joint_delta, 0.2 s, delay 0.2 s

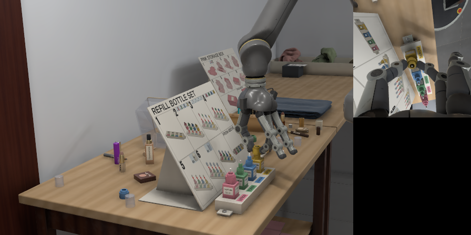R joints -33 23 7 125 -11 38 -131, 383 271 106, -4 2 -100, -94 33 4, 20, tips 0 -23 175, 30 103 174, 0 20 177, -30 108 170. Torso joints 748. Base. Camera -64 1630 543, 45 -86 -24, -89 -46 -3

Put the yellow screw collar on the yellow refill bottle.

R446500439505554485674485t500522491i500505497m500465482r500500500 B500500500
